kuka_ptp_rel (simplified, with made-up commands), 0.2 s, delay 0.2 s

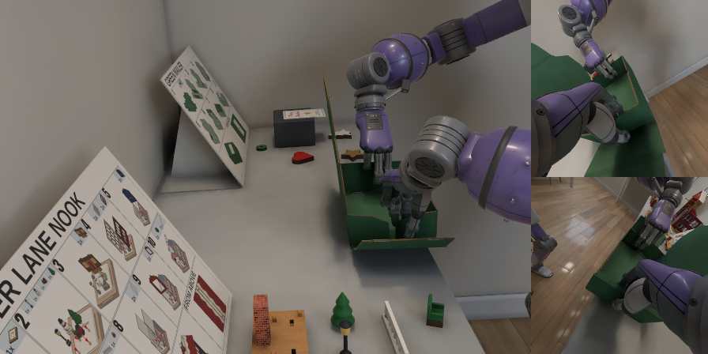R joints 78 44 -63 92 86 -69 -50, 488 -137 820, 0 -12 -99, 5 99 -12, 4, tips 16 41 124, 23 60 124, 6 60 123, -10 44 55. L joints 61 35 -39 94 78 -71 -53, 492 89 825, 7 -8 -99, -10 99 -9, 26, tips 15 -25 125, 24 -66 126, 6 -66 125, -10 -40 66. Torso joints 422. Base. Camera 707 864 1273, 2 -92 -40, -100 1 -7

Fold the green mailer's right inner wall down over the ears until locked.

R: GRIP(0.0)
L: PTP_REL {A1 0.86, A2 -1.00, A3 -0.21, A4 -2.06, A5 -0.49, A6 0.89, A7 -3.30}
L: GRIP(23.4)
